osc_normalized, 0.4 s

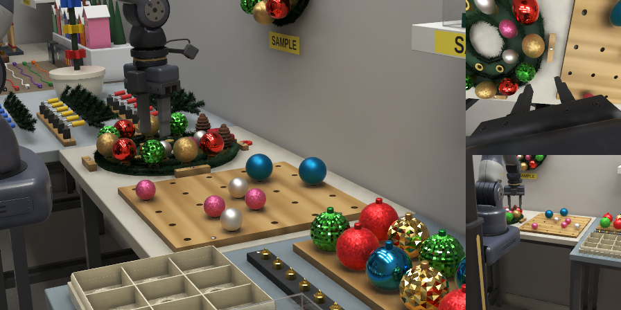R 391 41 90, 0 0 -100, 37 -93 0, 47. Base. Camera -32 -1342 423, 37 89 -26, 92 -40 -4

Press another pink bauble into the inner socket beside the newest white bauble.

[-0.238, -0.505, 0.001, 0.000, 0.005, -0.205, 0.15, 0.000, 0.000, 0.000]
